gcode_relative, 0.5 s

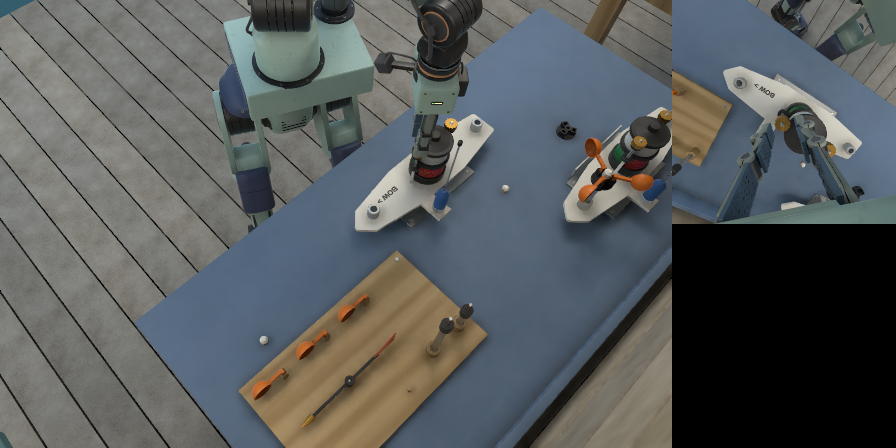R 324 167 197, -1 0 -100, -95 30 1, 34. Base. Camera 852 -168 1004, -45 15 -88, 31 95 0

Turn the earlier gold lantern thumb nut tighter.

G91 G1 X-3.3 Y7.2 Z37.2 A0.1 B-0.3 C41.5 S33.7
